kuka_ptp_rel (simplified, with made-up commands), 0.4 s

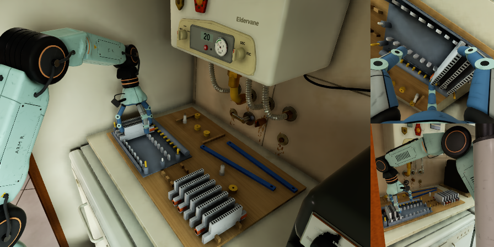R joints -34 18 84 -20 78 -48, 437 206 81, -1 -27 -96, 4 96 -27, 111, tips 0 -63 147, 56 32 147, -55 31 147. Torso joints 105. Base. Camera 119 -526 580, 50 69 -53, 82 -58 1

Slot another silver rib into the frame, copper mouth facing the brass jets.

PTP_REL {A1 0.10, A2 0.20, A3 0.52, A4 -0.05, A5 -0.71, A6 0.17}
GRIP(96.4)
SET_index({index_x -1.4, index_y -0.3, index_z -0.9})
SET_middle({middle_x 0.8, middle_y 1.1, middle_z -0.9})
